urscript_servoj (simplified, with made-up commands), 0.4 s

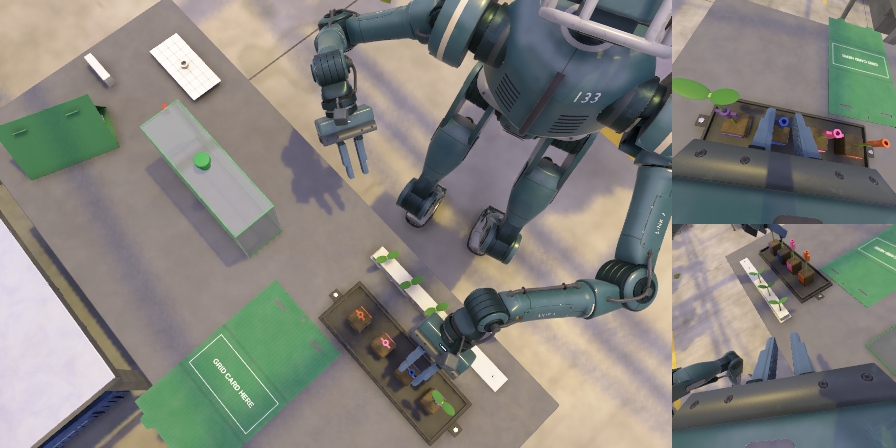R joints 8 53 16 132 -92 83 -15, 395 -246 171, 47 60 -64, 79 -61 0, 20. L joints 67 18 -61 78 37 -66 -144, 677 55 108, 70 -20 -68, -28 -96 0, 25. Torso joints 335. Base. Camera 778 -52 1160, -25 -16 -95, -53 85 0
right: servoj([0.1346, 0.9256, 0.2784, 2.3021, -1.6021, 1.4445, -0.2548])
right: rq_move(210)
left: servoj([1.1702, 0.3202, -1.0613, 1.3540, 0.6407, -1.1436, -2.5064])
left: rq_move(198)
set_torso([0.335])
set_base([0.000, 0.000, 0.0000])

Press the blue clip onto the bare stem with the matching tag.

right: servoj([0.1423, 0.9267, 0.2668, 2.2943, -1.6043, 1.4426, -0.2561])
left: servoj([1.1409, 0.3161, -1.0746, 1.3285, 0.6202, -1.1011, -2.5043])
left: rq_move(251)
set_base([0.000, 0.000, -0.0002])
